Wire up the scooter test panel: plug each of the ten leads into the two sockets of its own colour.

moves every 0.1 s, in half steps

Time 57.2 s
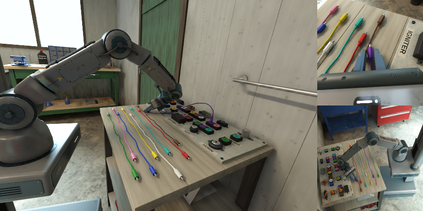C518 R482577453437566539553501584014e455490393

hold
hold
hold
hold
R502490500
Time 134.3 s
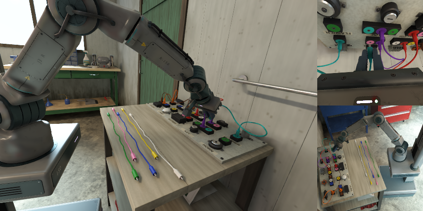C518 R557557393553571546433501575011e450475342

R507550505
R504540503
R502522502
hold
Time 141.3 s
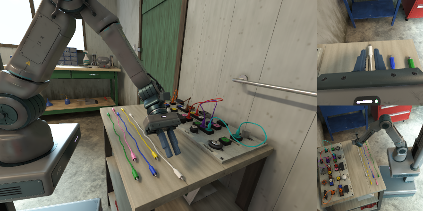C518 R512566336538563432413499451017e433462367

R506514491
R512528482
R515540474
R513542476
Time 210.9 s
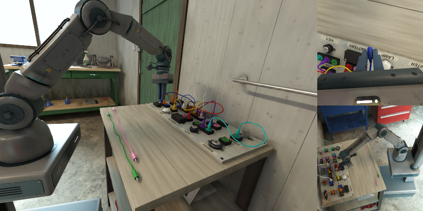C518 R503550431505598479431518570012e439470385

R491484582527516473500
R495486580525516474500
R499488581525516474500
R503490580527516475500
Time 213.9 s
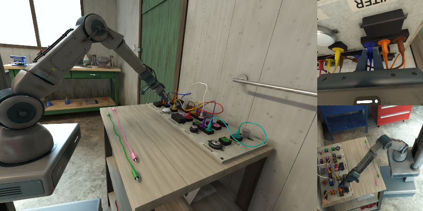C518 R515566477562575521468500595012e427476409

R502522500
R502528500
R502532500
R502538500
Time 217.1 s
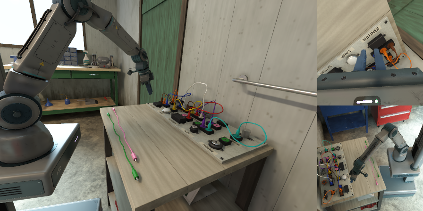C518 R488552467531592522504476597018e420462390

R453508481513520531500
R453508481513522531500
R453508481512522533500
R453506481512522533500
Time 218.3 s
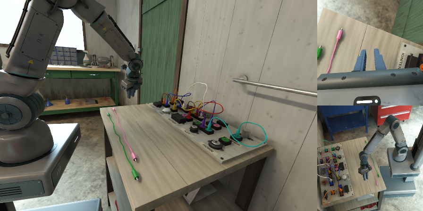C518 R458557456484587546564474572018e419456374

R455512481512522533500
R455514479513522531500e509498475
R455516479513520531500e513500476
R457518482513520531500
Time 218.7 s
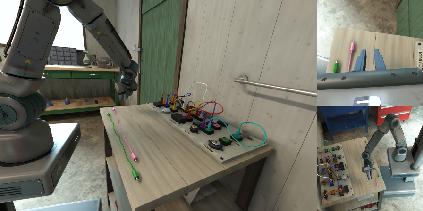C518 R447560452473576559581485557018e419456369

R456520484513520531500
R457522482513520531500
R459522482511518527500
R464520483507512518500
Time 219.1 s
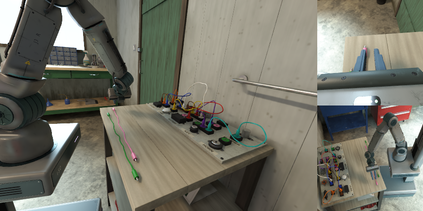C518 R439564448467565569590498545018e423457366

R470518486502506509500
R483510493501502504500
R494504497
R500500500
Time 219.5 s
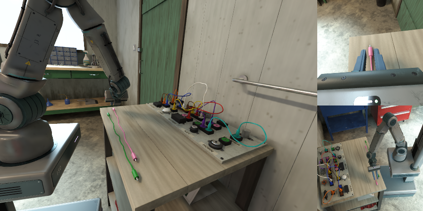C518 R435566447467563570590500543018e424457365

hold
R500502502
R497514507
R493526515
R490536521
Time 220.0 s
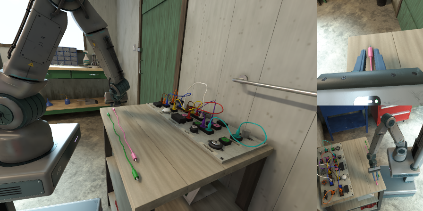C518 R434570449467563570590500543018e427459366

R490540521
R491538515
R494530509
R497516504
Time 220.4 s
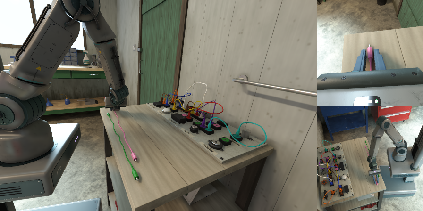C518 R433577452466563570590500543018e436464369

hold
R500500500498500498482
hold
R500500500500500500500
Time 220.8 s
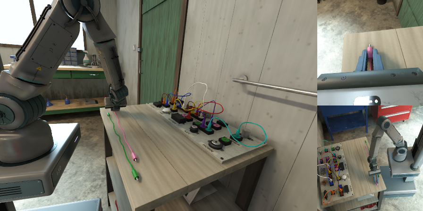C518 R433577452467564569590499543011e436464369

hold
hold
hold
R503484496
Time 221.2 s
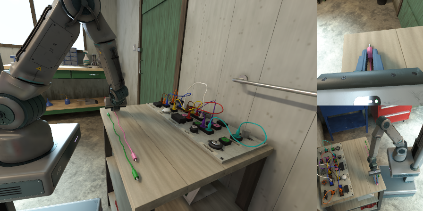C518 R433577452467563570590500543011e436464369

R505464493500498498500
R509440485498494491500
R515428476495488483500
R528426469492482476500
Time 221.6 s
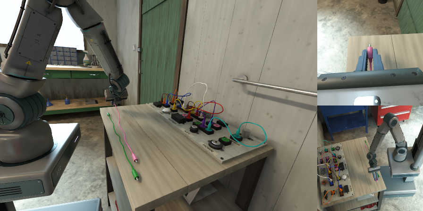C518 R435566449468567567588495547011e422456367

R546434462489478472500
R562448461489476470500
R572464461489474470500
R580478462489474470500
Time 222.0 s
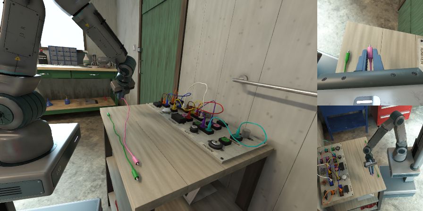C518 R448554440473579555574480564011e411452364

R584486463489476470500
R584488463490476468500
R584488463490476468500
R584488463490476468500
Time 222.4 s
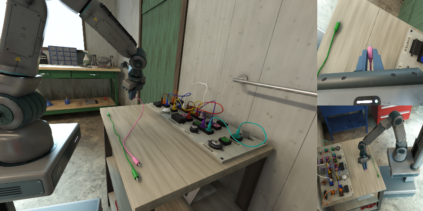C518 R464552433482587546559472576011e413453364

R584490463490476468500
R584490463490476468500
R584488463489478470500
R584488463489478470500
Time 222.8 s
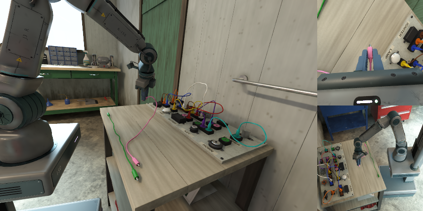C518 R483549424497593536535467588011e417454363

R586488463490476468500
R586488463490476468500
R584488463490476468500
R585488461490476468500
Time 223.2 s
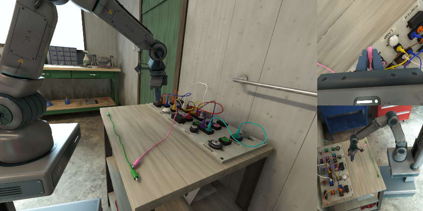C518 R501547416512595530511469594011e421455363

R584488463490476468500
R584490463490476468500
R586488463490478468500
R586488463490478468500
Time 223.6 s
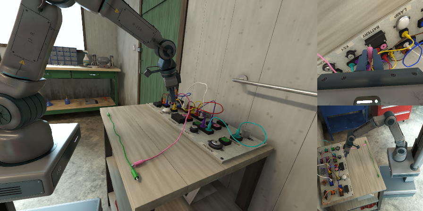C518 R519545408529592526489476596011e425457361

R587488467490476468500
R589488472490476468500
R590488476490476468500
R592490478490476468500
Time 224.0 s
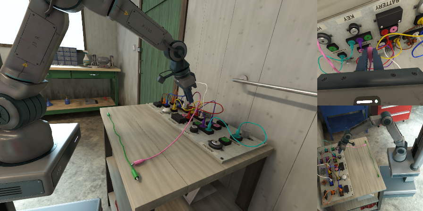C518 R535543403542587526470487594011e432461359

R591490482491478470500e545528478
R590490488493480472500
R585490489492484476500
R566492494495490485500
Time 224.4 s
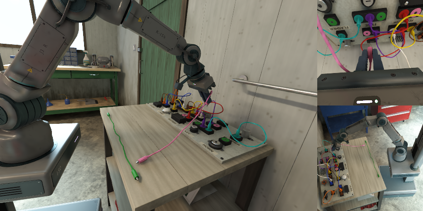C518 R555541399555579527454501589011e442467355

R543494498
R520496500500498498500
hold
R500500500
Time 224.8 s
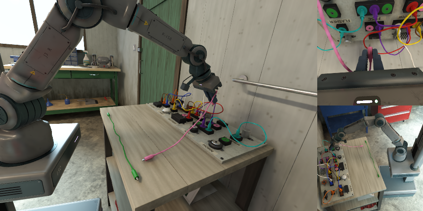C518 R559540399556578528453502588011e446470355

hold
hold
hold
hold
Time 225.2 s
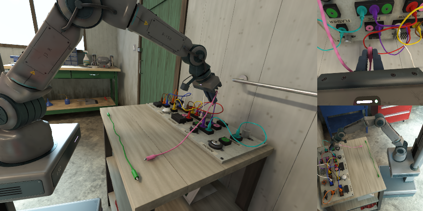C518 R559540399556578528453502588011e446470355

hold
R507514507
R515530517
R524544523
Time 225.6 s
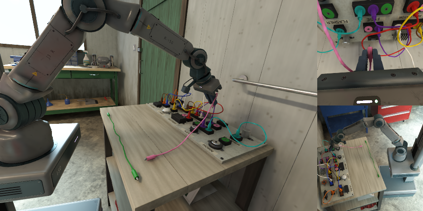C518 R561544401556578528453502588011e448472356

R526550523
R525552521
R525554517
R529554509
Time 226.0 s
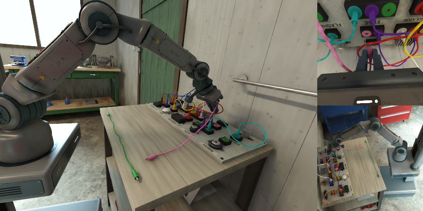C518 R566555405556578528453502588011e455479359

R530554504
R524546502
R516532499
R509516498
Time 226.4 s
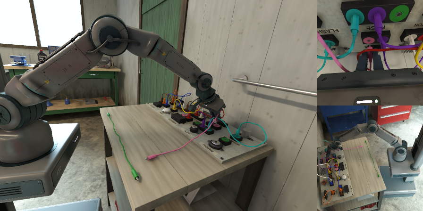C518 R571563406556578528453502588011e461485361

R505506497
hold
hold
hold
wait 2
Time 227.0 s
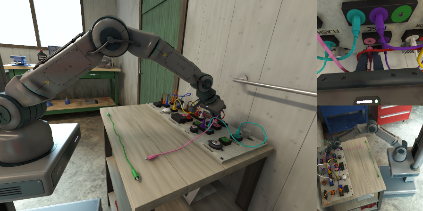C518 R571564405556578528453502588011e461486360

R500504500502502498500
R500510500
R500514500
R500514500
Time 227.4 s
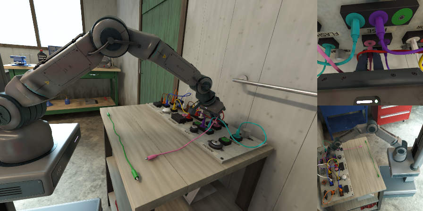C518 R571566405557577528454502589011e461486360

R500514500
R500516500
R500522500
R502526500
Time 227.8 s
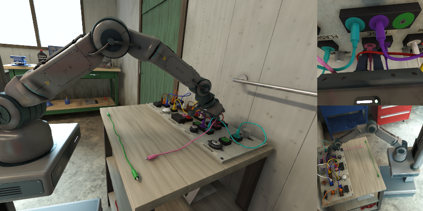C518 R571568405557577528454502589011e462487360

R502532500
R504534501
R502532500
R502530500
